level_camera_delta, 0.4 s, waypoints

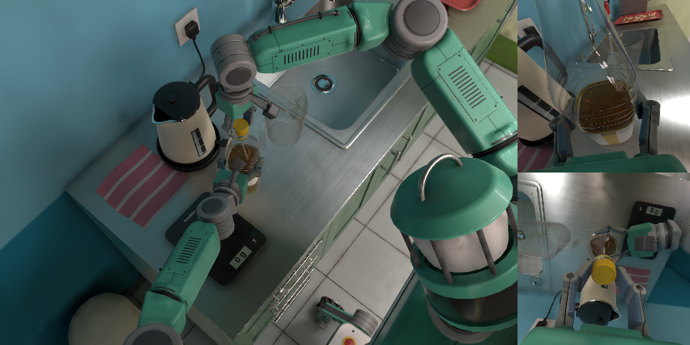R -63 896 575, 0 100 0, -68 0 -73, 36. L -63 1050 579, 25 38 89, 96 0 -27, 77. Base. Camera 1182, -2 89 46, 100 2 0

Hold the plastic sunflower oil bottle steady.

R500502500500500500492 L500500499500500500496
